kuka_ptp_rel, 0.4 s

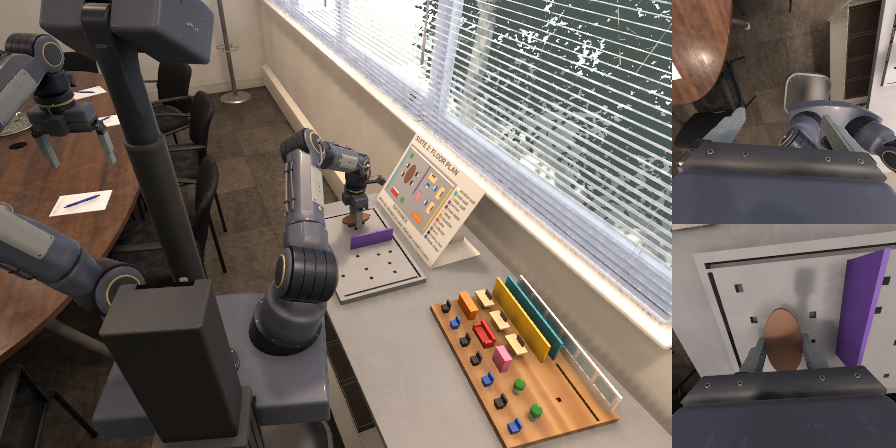R joints -7 71 -56 63 39 58 39, 589 -367 64, 0 0 -100, -97 -24 0, 48. L joints -35 -13 -12 90 -22 110 17, 277 271 513, 0 0 -100, 0 -100 0, 110. Torso joints 544. Base. Camera -568 -225 958, 79 -5 -62, -8 -100 -2

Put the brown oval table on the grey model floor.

R: PTP_REL {A1 -0.05, A2 0.50, A3 -0.02, A4 0.16, A5 -0.05, A6 -0.71, A7 0.16}
R: GRIP(38.5)
